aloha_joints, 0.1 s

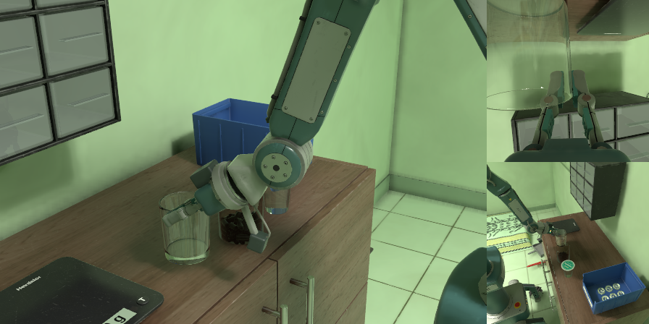R joints -11 25 135 0 -37 0, 524 96 105, 82 16 -55, -18 98 0, 6. Camera 77 693 489, 44 -81 -38, -88 -47 -2
[-0.186, 0.439, 2.359, -0.005, -0.641, 0.008, 0.09]

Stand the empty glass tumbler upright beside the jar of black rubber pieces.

[-0.210, 0.457, 2.407, 0.002, -0.712, 0.001, 0.00]
